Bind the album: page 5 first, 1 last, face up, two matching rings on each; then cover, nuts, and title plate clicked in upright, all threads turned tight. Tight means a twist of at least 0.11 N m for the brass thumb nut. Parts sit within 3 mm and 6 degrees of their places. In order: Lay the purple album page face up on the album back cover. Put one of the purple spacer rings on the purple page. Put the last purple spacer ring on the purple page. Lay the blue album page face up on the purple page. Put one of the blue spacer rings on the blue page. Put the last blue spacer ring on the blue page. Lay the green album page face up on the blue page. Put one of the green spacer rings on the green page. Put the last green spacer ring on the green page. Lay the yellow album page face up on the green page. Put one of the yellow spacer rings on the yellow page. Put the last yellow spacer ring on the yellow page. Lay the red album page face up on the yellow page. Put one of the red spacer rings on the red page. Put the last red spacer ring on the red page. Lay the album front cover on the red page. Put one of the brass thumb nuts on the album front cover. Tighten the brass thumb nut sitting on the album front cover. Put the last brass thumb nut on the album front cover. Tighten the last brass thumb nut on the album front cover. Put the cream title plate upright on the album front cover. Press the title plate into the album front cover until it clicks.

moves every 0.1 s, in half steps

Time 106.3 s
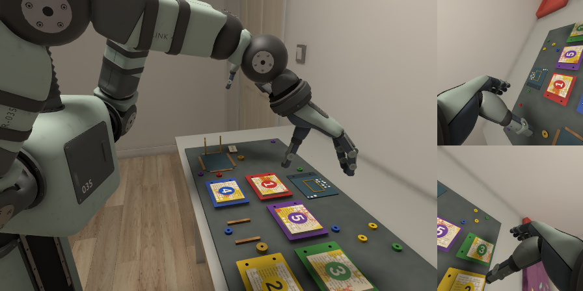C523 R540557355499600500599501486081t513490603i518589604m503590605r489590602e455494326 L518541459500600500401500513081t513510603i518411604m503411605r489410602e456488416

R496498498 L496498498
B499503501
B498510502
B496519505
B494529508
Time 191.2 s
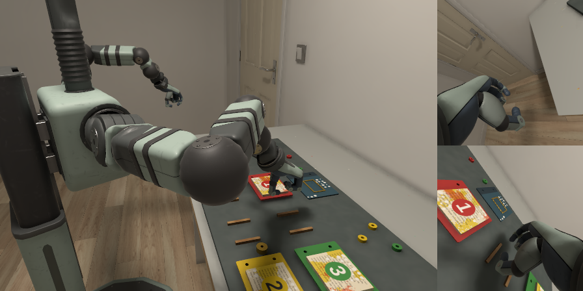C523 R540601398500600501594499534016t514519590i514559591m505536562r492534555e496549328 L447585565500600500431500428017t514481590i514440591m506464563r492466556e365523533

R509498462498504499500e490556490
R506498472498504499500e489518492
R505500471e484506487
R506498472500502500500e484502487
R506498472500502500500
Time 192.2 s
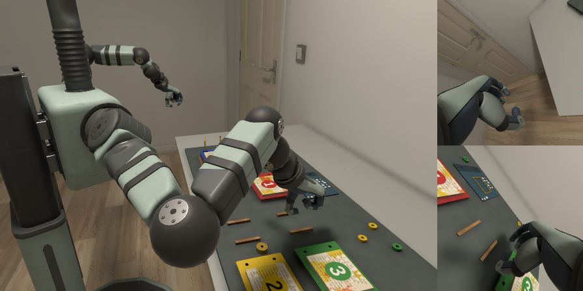C523 R546601377500600500596500528016t514519590i514559591m505536562r492534555e485563321 L447585565500600500431500428017t514481590i514440591m506464563r492466556e365523533

R529500393501508498500e447508471
R527502396499508497500e455496478
R526504407498506499500e461484479
R520510429e474482486
R515516451
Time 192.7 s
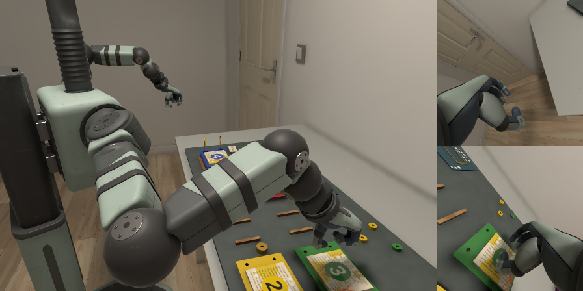C523 R553603352500600500597500523016t514519590i514559591m505536562r492534555e474562315 L447585565500600500431500428017t514481590i514440591m506464563r492466556e365523533

R509510475
hold
R496500498
hold
hold
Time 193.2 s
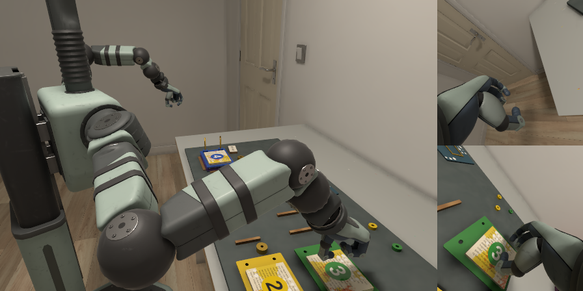C523 R554604349501600500597499523016t514519590i514559591m505536562r492534555e473563314 L447585565500600500431500428017t514481590i514440591m506464563r492466556e365523533

Rt500499503i499503504m500500503
Rt500492510i500512511m499503517
Rt500480514i501522513m499519534
Rt500474510i503524508m500540538
Rt499478503i505515503m501543525
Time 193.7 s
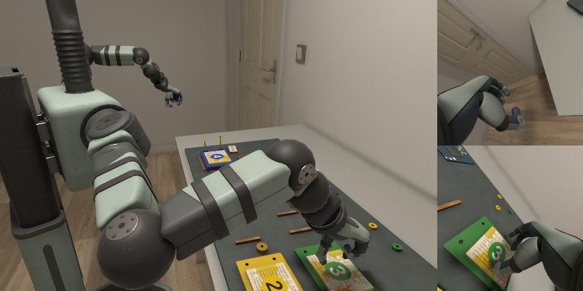C523 R554604349501600500597499523054t514501604i515582605m504553597r492534555e473563314 L447585565500600500431500428017t514481590i514440591m506464563r492466556e365523533

Ri505507499m501535508
Ri503503499m501520500
hold
Rt499500500
R497510501m500501500
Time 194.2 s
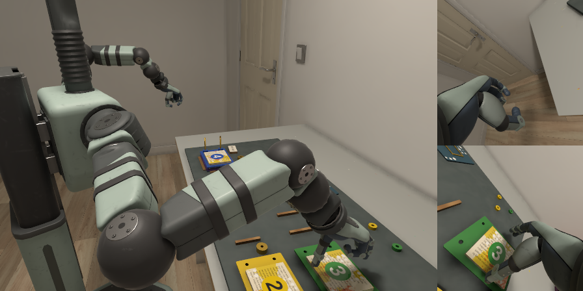C523 R554604349501600500597499523081t513489603i520589604m506590605r492534555e473563314 L447585565500600500431500428017t514481590i514440591m506464563r492466556e365523533

R496524503
R495530502
R496528500t500501500i500495501m500498500
R497520501t500504501i500491501m500495500
Rt500504501m500494500
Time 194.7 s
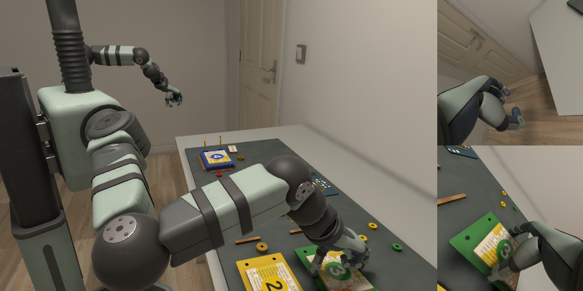C523 R554611350500600500597500523081t513491604i519584605m505588605r492534555e471564314 L447585565500600500431500428017t514481590i514440591m506464563r492466556e365523533

R498502499t500507501m500494500
R498500499t500503500i500500501m500494500
Rm500495500
Rt500506502i500494501m500498501
Rt500514503i500491501m500495501r500500498
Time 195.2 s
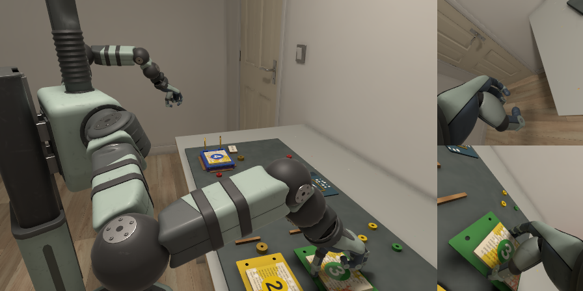C523 R554611350501600500597499523078t513492604i520582606m505582605r492534555e471564314 L447585565500600500431500428017t514481590i514440591m506464563r492466556e365523533

Rt500522502i500489500m500492500
Rt501524502i500489501m500490500r500500497
hold
Rt501522502r500500498
Ri499488501r500500498
R498494504
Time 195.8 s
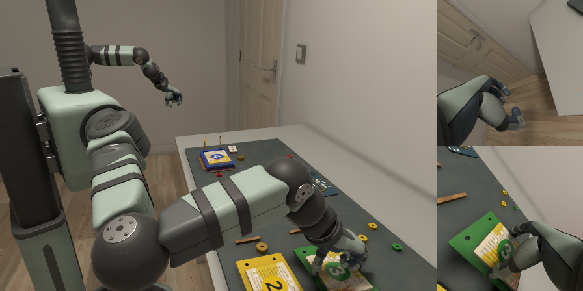C523 R554611350500600500597500523075t513494604i520581605m506582605r492534551e471564314 L447585565500600500431500428017t514481590i514440591m506464563r492466556e365523533

R494484511r500500498
R490474527
R483466548r500501498
R478464570
R473472588
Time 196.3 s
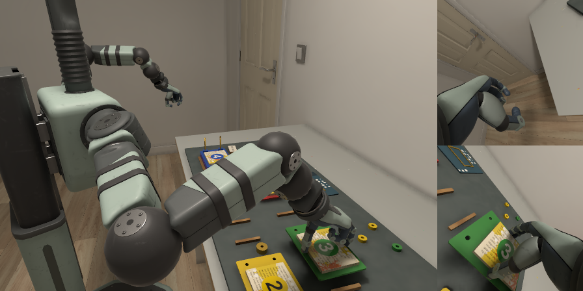C523 R550604361501600500597499523075t513494604i520581605m506582605r492535549e475562315 L447585565500600500431500428017t514481590i514440591m506464563r492466556e365523533

R472478598r500501498
R471484603
R470486605
R470486605
R474488590502500501500
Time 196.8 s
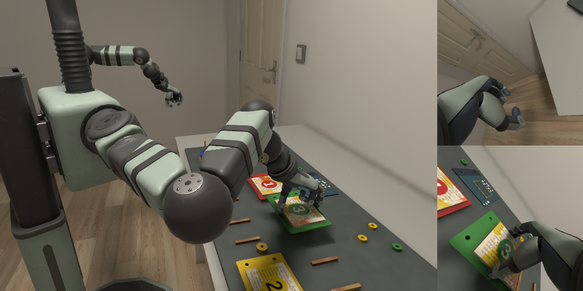C523 R544600388501600500597499523075t513494604i520581605m506582605r492536547e491555324 L447585565500600500431500428017t514481590i514440591m506464563r492466556e365523533

R482494558
R490496527
R493494508e510488510
R494494506e507488508
R495496509e510488510
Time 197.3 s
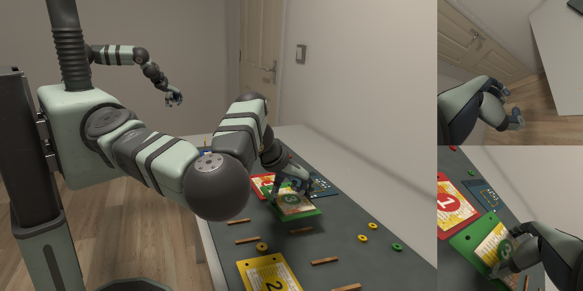C523 R542599394501600500597499523075t513494604i520581605m506582605r492536547e497551329 L447585565500600500431500428017t514481590i514440591m506464563r492466556e365523534

R495498513e509476509 Le503498499
R495496513
R495494513
R492494514
R491496513
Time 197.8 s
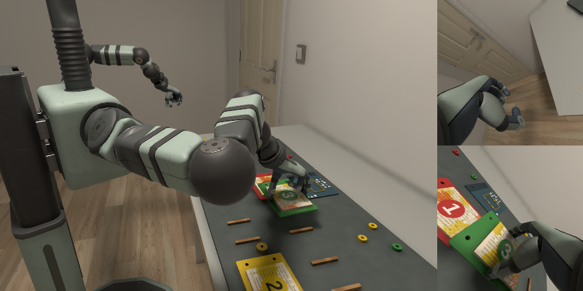C523 R540599398501600500597499523075t513494604i520581605m506582605r492536547e499546331 L447585565500600500431500428017t514481590i514440591m506464563r492466556e365522533

R492496514
R495496513
R495498513
R491496516e507468517
R480492546e520432547
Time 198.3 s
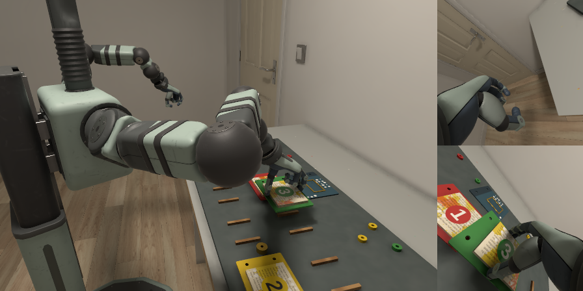C523 R539598403501600500597499523075t513494604i520581605m506582605r492536547e501541335 L447585565500600500431500428017t514481590i514440591m506464563r492466556e365523533

R467486578e527388588
R455486596e522366623
R452484597e506378635
R448484595500500500500e499408636
R443486592e496436632
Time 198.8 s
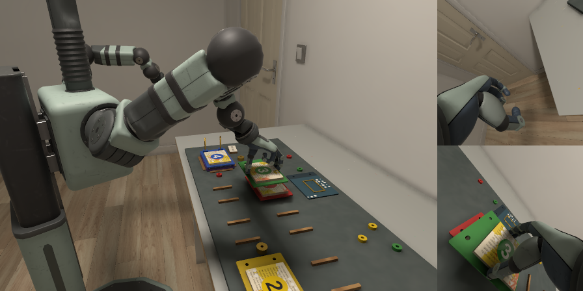C523 R528595427501600500597499523075t513494604i520581605m506582605r492536547e505513364 L446585565500600500431500428017t514481590i514440591m506464563r492466556e365523533

R441486591e488452628
R441486588e478462620
R439486587
R437486586e449462611
R435486585e441468604
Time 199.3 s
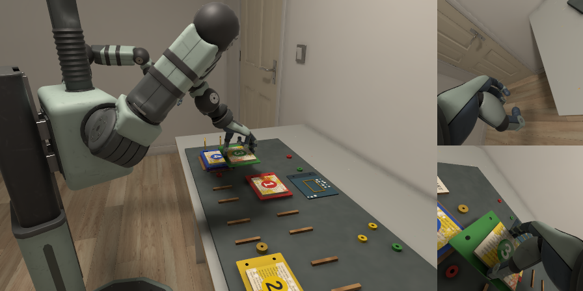C523 R512592451501600500597499523075t513494604i520581605m506582605r492536547e497501395 L447585565500600500431500428017t514481590i514440591m506464563r492466556e365523533

R436484584
R441486579
R446490573
R457496558
R469500540
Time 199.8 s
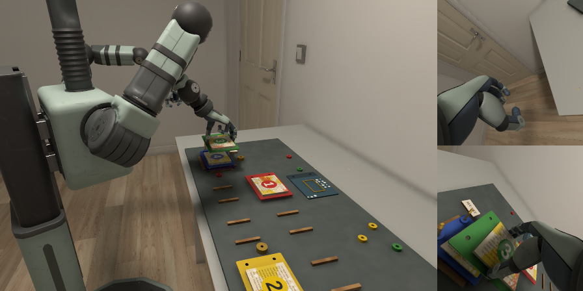C523 R498590470501600500597499523075t513494604i520581605m506582605r492536547e484499415 L446585565500600500431500428017t514481590i514440591m506464563r492466556e365522533

R484500521
hold
R499498497
hold
R498498499
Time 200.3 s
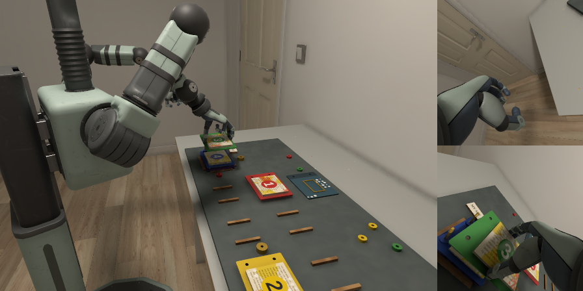C523 R497590472501600501597499523075t513494604i520581605m506582605r492536547e482499418 L447585565500600500431500428017t514481590i514440591m506464563r492466556e365522533

R496502511498500499500
R495508527495500497500
R493512530495500497500
R494512524496500498500
R496508511
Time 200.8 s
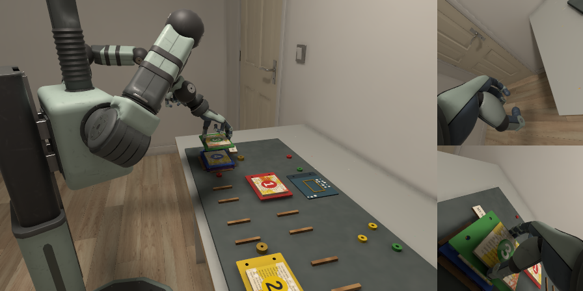C523 R496592478503600497597498523075t513494604i520581605m506582605r492536547e479502425 L446585565500600500431500428017t514481590i514440591m506464563r492466556e365522533

hold
R499498497500500500500
hold
hold
R501500498
R503500499
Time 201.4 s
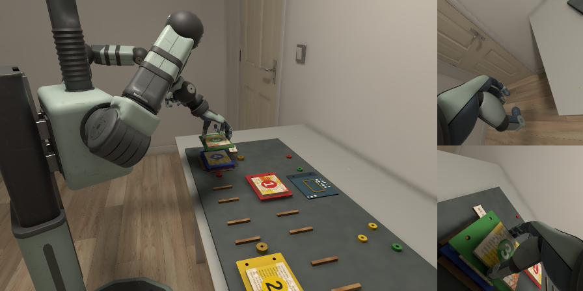C523 R496592478503600497597498523075t513494604i520581605m506582605r492536547e479502426 L446585565500600500431500428017t514481590i514440591m506464563r492466556e365522533

R503502499
R501504498
R499504497
R499504497
hold
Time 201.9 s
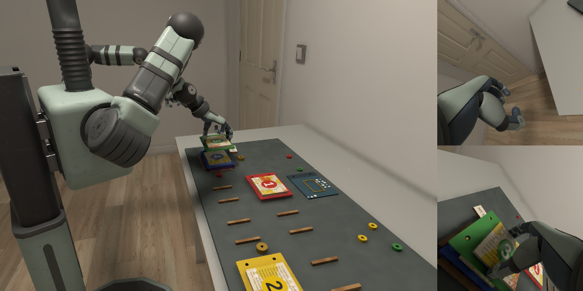C523 R496594479503600497597498523075t513494604i520581605m506582605r492536547e479503426 L446585565500600500431500428017t514481590i514440591m506464563r492466556e365522533

R499504497
R499506497
R500506496
R500504496
hold
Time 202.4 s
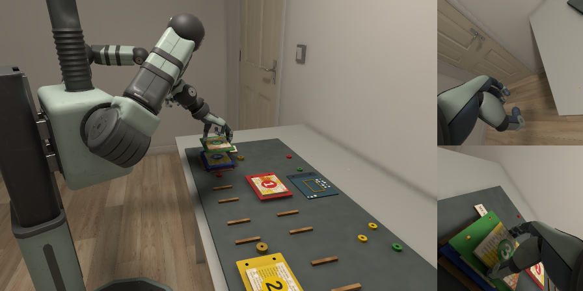C523 R496595479503600497597498523075t513494604i520581605m506582605r492536547e479504427 L446585565500600500431500428017t514481590i514440591m506464563r492466556e365522533

hold
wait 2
R497500496500502500500t501521502i499487501r500501500
R497502496
R499504497
R501504498
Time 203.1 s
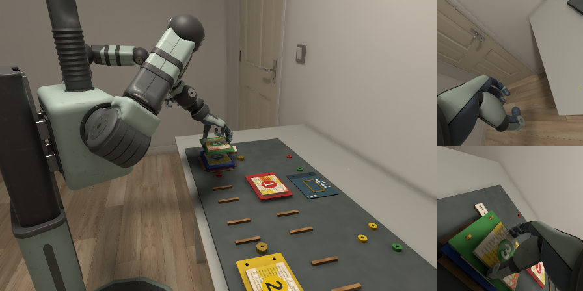C523 R496596478503600496598498522075t513494604i520581605m506582605r492537547e479504427 L446585565500600500431500428017t514481590i514440591m506464563r492466556e365522533

R499506497
R497504496
R497504496
R499504497
R501504498
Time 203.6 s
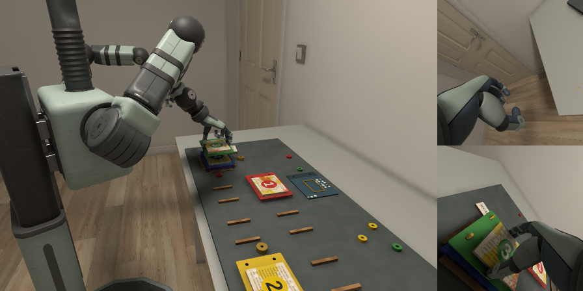C523 R496598478503600496598498522075t513494604i520581605m506582605r492537547e479505428 L446585565500600500431500428017t514481590i514440591m506464563r492466556e365522533

R501502498
hold
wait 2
R497506496
R499514497
R499522497
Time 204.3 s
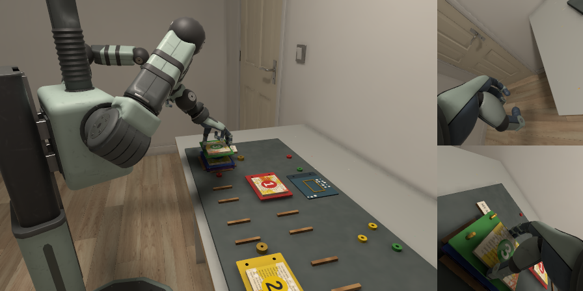C523 R496599478503600496598498522075t513494604i520581605m506582605r492537547e479506429 L446585565500600500431500428017t514481590i514440591m506464563r492466556e365522533

R499524497
R499524497500498500500
R500522496t500516502i499490501m500493500e510520510
R499514497t500505501i500497500m500498500
R499506497t500499500i500501500m500501500
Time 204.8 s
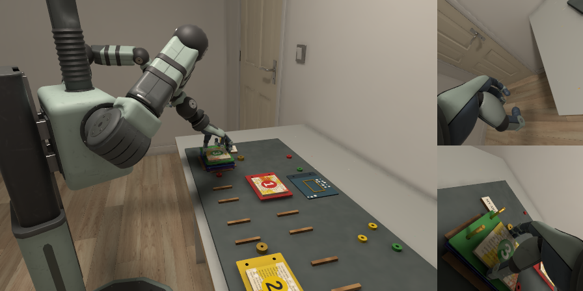C523 R496605478503600496597498523076t513494604i520582605m506582605r492537547e481510432 L446585565500600500431500428017t514481590i514440591m506464563r492466556e365523533

hold
Ri500501500m500501500
Rt500500501i500501500m500501500
Rt500498499i500503500m500503500
R499490497t500497499i500505499m500506500r500499502
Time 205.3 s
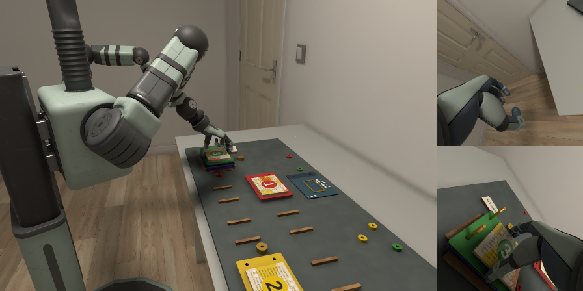C523 R496605478503600496597498523081t513490603i520586605m506585605r492537547e481510432 L446585565500600500431500428017t514481590i514440591m506464563r492466556e365523533

R499480497i500505499r500498505
R499472497t500499500r500498505
R500470496r500498505
R499478497r500499504
R499490497
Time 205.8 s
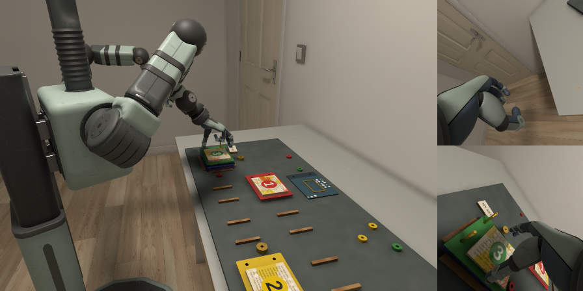C523 R496600478503600496597498523081t513489603i520590604m506590605r492534554e480507429 L446585565500600500431500428017t514481590i514440591m506464563r492466556e365523533

Rr500500502
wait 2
Ri499500500m499494500
Ri497500500m498472495
Ri494499500m499453477
Ri494499500m500457464
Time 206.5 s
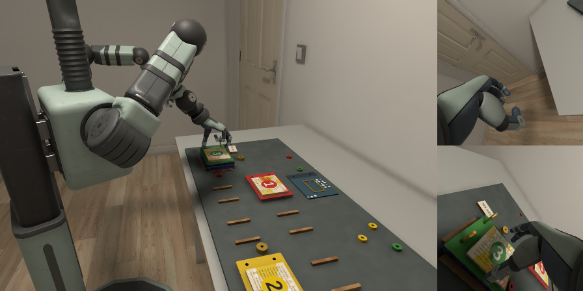C523 R496599478503600496597498523074t513489603i517590604m502560599r492534555e480507429 L446585565500600500431500428017t514481590i514440591m506464563r492466556e365523533

Rm503477467
Rm502493481
Rm500498493
Rm500499495
R502498496t500502501i500494502
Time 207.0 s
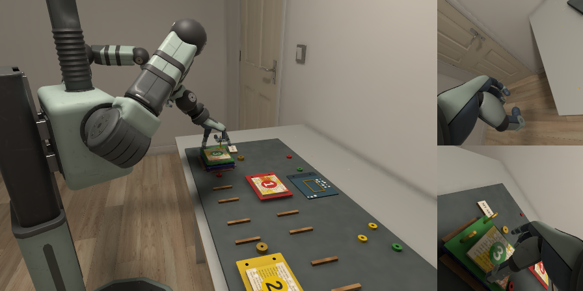C523 R496600478503600496597498523061t513489603i513589604m505536565r492534555e480507429 L446585565500600500431500428017t514481590i514440591m506464563r492466556e365523533

R515496492t500505501i500490498
R534496487502498501500t500508501i500488494
R555498482502496501500t500510497i500489489
R566504479502494501500t500510494i500491489
R574508477502494501500t500507494i500491493
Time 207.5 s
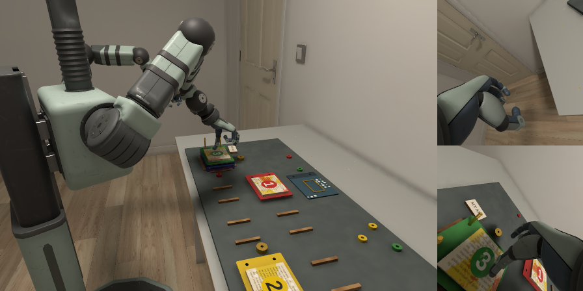C523 R506600475502600497597499525040t512501602i513571595m505536562r492534555e486506423 L446585565500600500431500428017t514481590i514440591m506464563r492466556e365522533

R579512477502494501500i501491496
R581512476502494501500t501498492i501492499
R581510476502494501500t499501489
R582510474503494499500t500506491
R582512474503494499500t500509493
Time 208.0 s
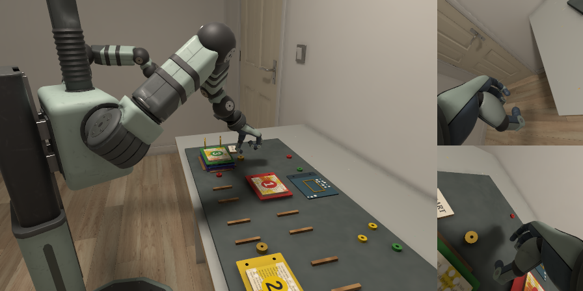C523 R527603470501600498595499530029t513508594i514561592m505536562r492534555e498510413 L446585565500600500431500428017t514481590i514440591m506464563r492466556e364523533

R582510474502494501500t501510496
R581510476502494501500t500503500i500499500e536528463
R580512475502494501500t500502500i501495499m500500499r500500499e534530466
R580512475502494501500i499500500m500501500r500501500e530528471
R581510476502494501500t501504499i500501500r500500501e527528476
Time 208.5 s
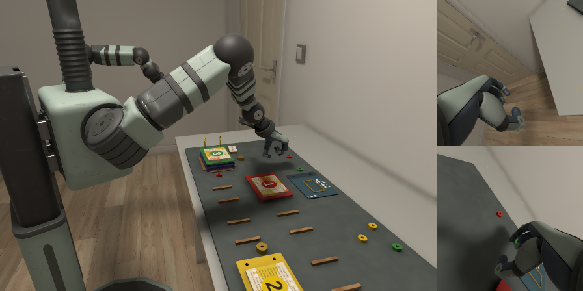C523 R548606464500600499593500536020t513515591i514558591m505537562r492534555e507516403 L447585565500600500431500428017t514481590i514440591m506464563r492466556e364523533

R579512477503494499500r500500501
R571514479i500501500
R561516481500496500500t500501500m500499500
R544516485
R531516489
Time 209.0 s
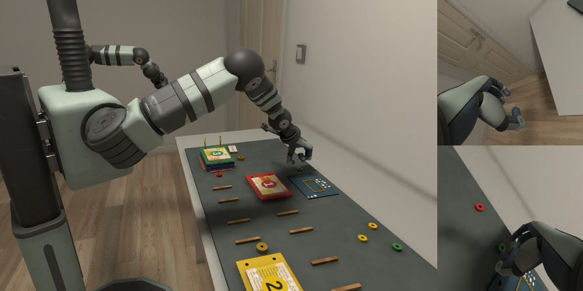C523 R566611459500600499592500539017t514519590i514560591m505537562r492534556e511523400 L447585565500600500431500428017t514481590i514440591m506464563r492466556e364523533

R515508492
R505502496
hold
hold
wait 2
R496500498
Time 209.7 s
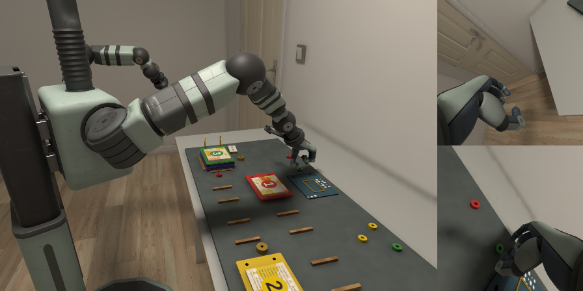C523 R568612459500600500592500539017t514519590i514560591m505536562r492534556e512524400 L447585565500600500431500428017t514481590i514440591m506464563r492466556e364523533

hold
hold
hold
R499510502
R498522504
R498528504
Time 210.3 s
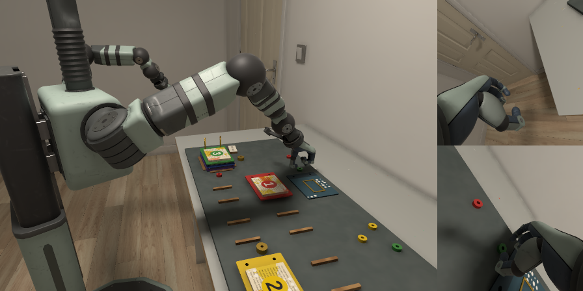C523 R568614459500600500592500539017t514519590i514560591m505536562r492534556e512526401 L446585565500600500431500428017t514481590i514440591m506464563r492466556e364523533

R497524501t500502500i500498500
R498514499503500499500t500505500i500495500
R499506497
R499502497i500495500
Ri501495500
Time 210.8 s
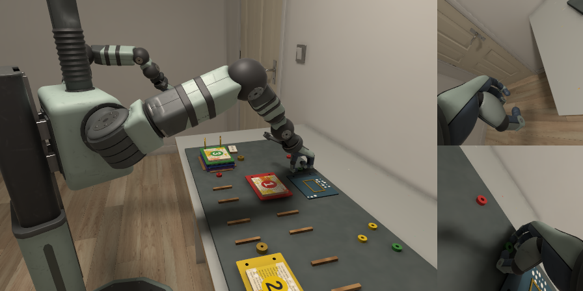C523 R568618460500600501592499539010t514523591i514555591m505536562r492534556e513528402 L446585565500600500431500428017t514481590i514440591m506464563r492466556e364523533

Rt500502500
Ri501495500
Rt500503500i500495500
Rt500500499i500498499r500500499
Rt501503498i501497498m500500498r500500498
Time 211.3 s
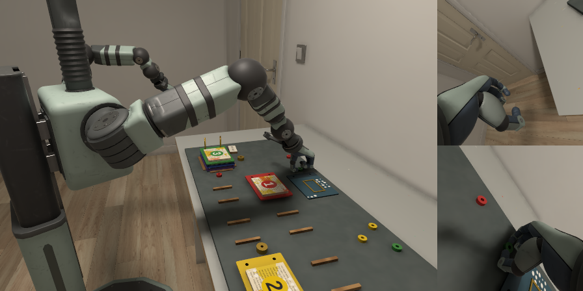C523 R568618460500600501592499539007t514524591i515551592m505536562r492534556e513528402 L446585565500600500431500428017t514481590i514440591m506464563r492466556e364523533

Rt501505497i501495497m500500497r500500497
R496498498
R491488500t501506498i501494498m500500497r500500498
R483476507m500500497r500500498
R466464516500500500500t500506498r500500498
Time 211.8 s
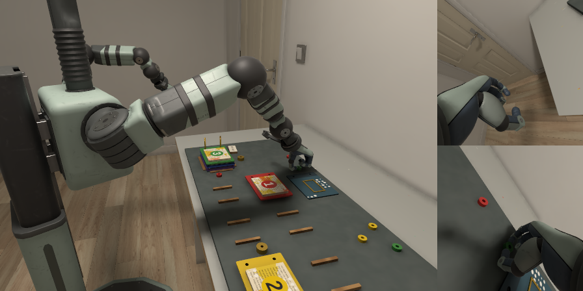C523 R566616460500600500592500539006t515525590i515551592m505536558r492534552e512526402 L447585565500600500431500428017t514481590i514440591m506464563r492466556e364523533

R447460526m500500497r500500498
R429462534
R417466539m500500497r500500498
R411470543
R410474544
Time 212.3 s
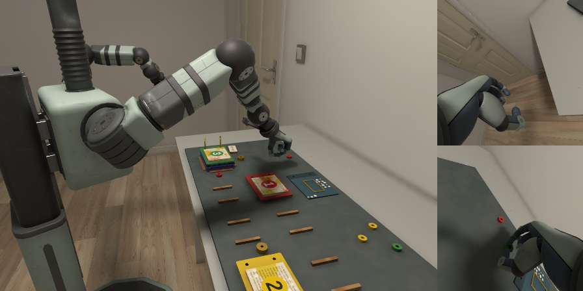C523 R548607470500600500592500539006t514525590i516551592m505536554r492534549e506517407 L446585565500600500431500428017t514481590i514440591m506464563r492466556e364523533

R410474544m500501499r500501498e469482540
R408474543
R409474542
R409474542
R410474544r500501499
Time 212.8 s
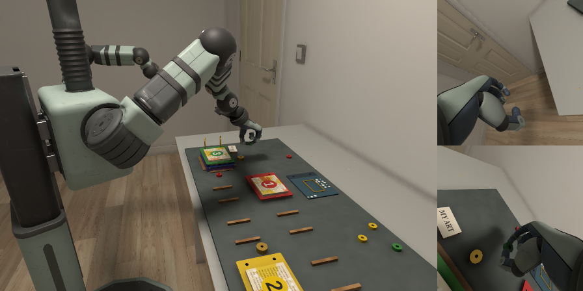C523 R524600482500600500592499539007t514525590i516551592m505537553r492535547e496511417 L446585565500600500431500428017t514481590i514440591m506464563r492466556e364523533

R411474543499500502500
R415476540
R424480536
R439488528
R455494519
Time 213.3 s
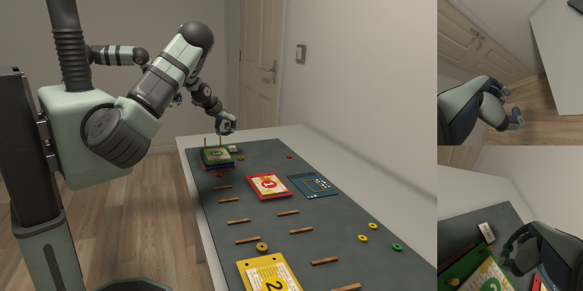C523 R504595492500600500592500539007t514525590i516551592m505537553r492536547e484508427 L446585565500600500431500428017t514481590i514440591m506464563r492466556e365523533

R476498510
R492498502
hold
hold
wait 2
R500498496
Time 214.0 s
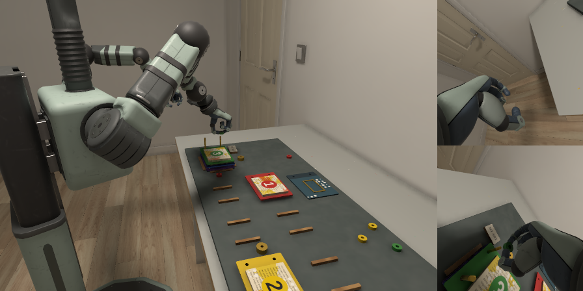C523 R501595494500600500592500539007t514525590i516551592m505537553r492536547e482508429 L446585565500600500431500428017t514481590i514440591m506464563r492466556e365523533

hold
hold
hold
R496506503
R492512507
R493512505
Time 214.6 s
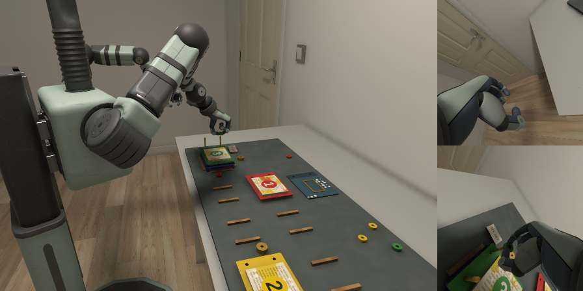C523 R500596495500600500592500539007t514525590i516551592m505537553r492536547e481509430 L446585565500600500431500428017t514481590i514440591m506464563r492466556e365523533

R497508501
R499506497
R500504496t501505498i500493496
R499502497
R500500500
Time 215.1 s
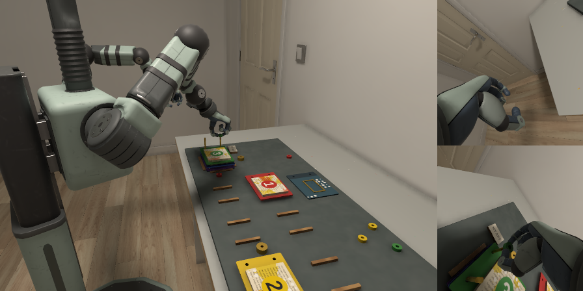C523 R500598495500600500592500539007t515525590i515551591m505537553r492536547e482510431 L446585565500600500431500428017t514481590i514440591m506464563r492466556e365523533

R498500499
R497502496
hold
R499502497
R501500498
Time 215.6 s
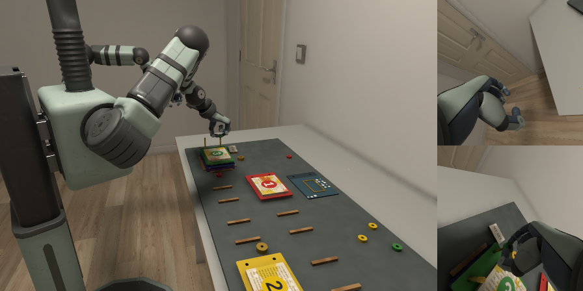C523 R500599495500600500592500539007t515525590i515551591m505537553r492536547e481510432 L446585565500600500431500428017t514481590i514440591m506464563r492466556e365523533

hold
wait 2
R500512496
R499524497
R499534497
R499536497e510528515
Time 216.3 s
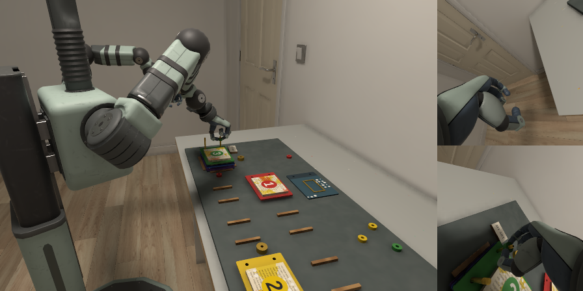C523 R500603495500600500592500539007t515525590i515551591m505537553r492536547e482513433 L446585565500600500431500428017t514481590i514440591m506464563r492466556e365523533

R499532497
R499526497t500504499i501495498
R499516497t500501499i500498499
R499508497t500499500i500501500
hold
